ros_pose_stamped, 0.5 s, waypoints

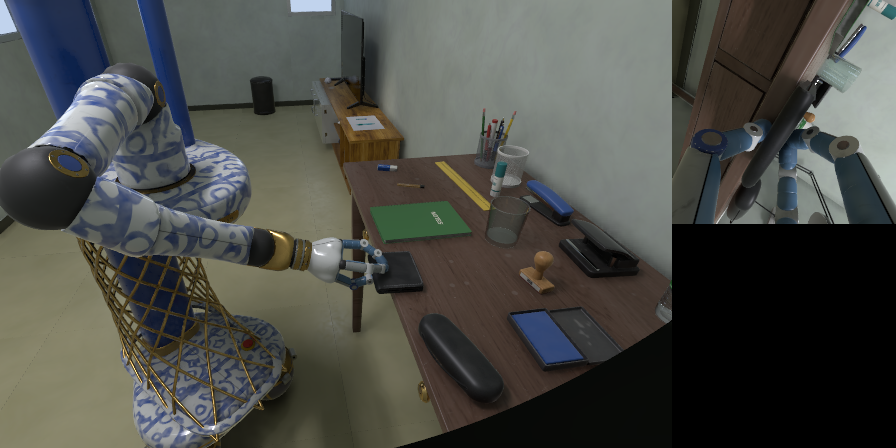R 520 168 18, 71 64 -29, 22 19 96, 12, tips 0 -22 147, 6 8 144, -7 8 144. Camera 800 -343 501, -51 67 -55, 80 60 -1
pose: {position: {x: 0.5202, y: 0.1681, z: 0.0184}, orientation: {x: 0.328, y: 0.732, z: 0.546, w: 0.240}}
gripper: {position: 0.0123}
thumb: {thumb_x: 0.0000, thumb_y: -0.0216, thumb_z: 0.1472}
index: {index_x: 0.0060, index_y: 0.0083, index_z: 0.1438}
middle: {middle_x: -0.0065, middle_y: 0.0084, middle_z: 0.1435}

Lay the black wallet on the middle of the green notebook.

pose: {position: {x: 0.5239, y: 0.1743, z: 0.0474}, orientation: {x: 0.329, y: 0.733, z: 0.545, w: 0.240}}
gripper: {position: 0.0000}
thumb: {thumb_x: 0.0000, thumb_y: -0.0026, thumb_z: 0.1384}
index: {index_x: -0.0068, index_y: -0.0042, index_z: 0.1342}
middle: {middle_x: 0.0056, middle_y: -0.0032, middle_z: 0.1344}
